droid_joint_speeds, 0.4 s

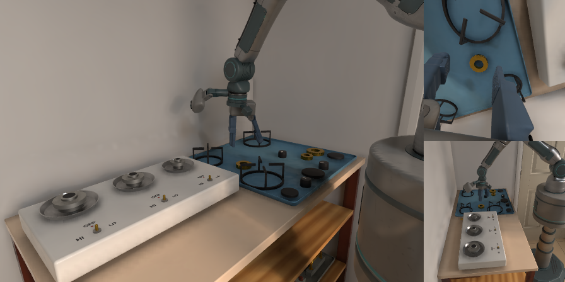R joints -4 47 98 0 30 32, 625 42 109, 9 1 -100, 47 88 5, 78. Torso joints 317. Base. Camera -102 596 387, 81 -51 -28, -54 -84 -3

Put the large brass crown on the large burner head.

[0.43, 0.02, 0.10, 0.06, -0.20, -0.30, 0.13, 0.000, 0.000, 0.000, 0.000]
